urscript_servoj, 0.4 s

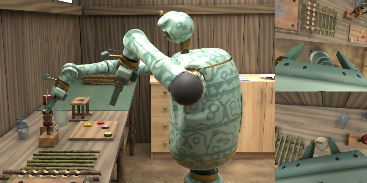R joints 101 17 -92 58 -118 66 4, 736 -89 174, 52 22 -83, 39 -92 0, 43. L joints -9 96 59 139 -99 105 22, 350 286 327, 37 -23 -90, -8 -97 21, 110. Torso joints 271. Base. Camera 180 1533 586, 7 -98 -19, -100 -7 -1
servoj([1.7633, 0.2890, -1.6091, 1.0067, -2.0662, 1.1523, 0.0639]) # right
rq_move(155) # right
servoj([-0.1541, 1.6772, 1.0315, 2.4240, -1.7324, 1.8367, 0.3844]) # left
rq_move(0) # left
set_torso([0.271])
set_base([0.000, 0.000, 0.0000])

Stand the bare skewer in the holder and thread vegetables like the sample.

servoj([1.7628, 0.2912, -1.6096, 1.0102, -2.0670, 1.1521, 0.0655]) # right
rq_move(122) # right
set_base([0.000, 0.000, -0.0001])
